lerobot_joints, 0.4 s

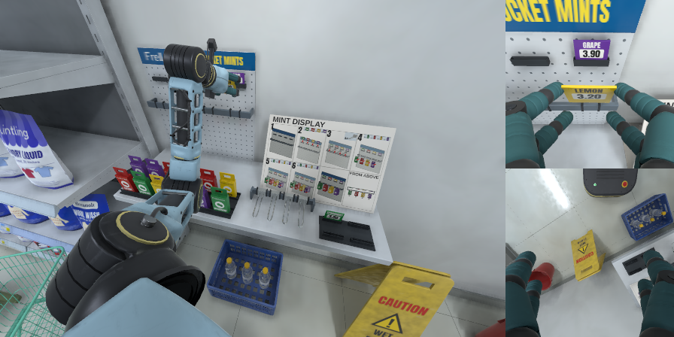R joints -13 147 46 101 -33 94 134, 375 -170 390, 0 0 -100, 0 100 0, 112, tips 19 -66 131, 19 66 131, -19 66 131, -19 -66 131. L joints 38 40 28 112 19 -100 94, 495 566 371, 77 43 -47, 49 -87 0, 52, tips 18 33 131, 19 -35 131, -19 -27 130, -19 27 130. Torso joints 649. Base. Head 45 40. Camera 113 61 559, 54 54 -64, 71 -71 0
{"right_j1.pos": -13.3, "right_j2.pos": 146.5, "right_j3.pos": 46.1, "right_j4.pos": 101.0, "right_j5.pos": -32.7, "right_j6.pos": 93.7, "right_j7.pos": 134.3, "right_grip.pos": 100, "right_thumb_x.pos": 18.6, "right_thumb_y.pos": -65.8, "right_thumb_z.pos": 131.2, "right_index_x.pos": 18.6, "right_index_y.pos": 65.7, "right_index_z.pos": 131.2, "right_middle_x.pos": -18.6, "right_middle_y.pos": 65.7, "right_middle_z.pos": 131.2, "right_ring_x.pos": -18.6, "right_ring_y.pos": -65.7, "right_ring_z.pos": 131.2, "left_j1.pos": 38.5, "left_j2.pos": 39.6, "left_j3.pos": 27.6, "left_j4.pos": 111.9, "left_j5.pos": 19.3, "left_j6.pos": -100.4, "left_j7.pos": 94.1, "left_grip.pos": 46, "left_thumb_x.pos": 18.5, "left_thumb_y.pos": 33.1, "left_thumb_z.pos": 131.0, "left_index_x.pos": 18.6, "left_index_y.pos": -35.0, "left_index_z.pos": 131.5, "left_middle_x.pos": -18.6, "left_middle_y.pos": -27.4, "left_middle_z.pos": 130.3, "left_ring_x.pos": -18.6, "left_ring_y.pos": 27.4, "left_ring_z.pos": 130.2, "t1.pos": 649.2, "forward.pos": 0.0, "left.pos": 0.0, "turn_left.pos": 0.0, "pan.pos": 45.0, "tilt.pos": 39.9}

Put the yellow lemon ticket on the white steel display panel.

{"right_j1.pos": -13.3, "right_j2.pos": 146.6, "right_j3.pos": 46.1, "right_j4.pos": 100.9, "right_j5.pos": -32.6, "right_j6.pos": 93.7, "right_j7.pos": 134.2, "right_grip.pos": 100, "right_thumb_x.pos": 18.6, "right_thumb_y.pos": -65.8, "right_thumb_z.pos": 131.2, "right_index_x.pos": 18.6, "right_index_y.pos": 65.7, "right_index_z.pos": 131.2, "right_middle_x.pos": -18.6, "right_middle_y.pos": 65.7, "right_middle_z.pos": 131.2, "right_ring_x.pos": -18.6, "right_ring_y.pos": -65.7, "right_ring_z.pos": 131.2, "left_j1.pos": 54.9, "left_j2.pos": 51.3, "left_j3.pos": 23.4, "left_j4.pos": 83.4, "left_j5.pos": 23.7, "left_j6.pos": -95.1, "left_j7.pos": 82.9, "left_grip.pos": 33, "left_thumb_x.pos": 18.5, "left_thumb_y.pos": 25.3, "left_thumb_z.pos": 129.9, "left_index_x.pos": 18.6, "left_index_y.pos": -21.8, "left_index_z.pos": 129.4, "left_middle_x.pos": -18.6, "left_middle_y.pos": -23.9, "left_middle_z.pos": 129.3, "left_ring_x.pos": -18.6, "left_ring_y.pos": 23.5, "left_ring_z.pos": 129.2, "t1.pos": 649.2, "forward.pos": 0.0, "left.pos": -0.2, "turn_left.pos": 0.0, "pan.pos": 44.9, "tilt.pos": 40.0}
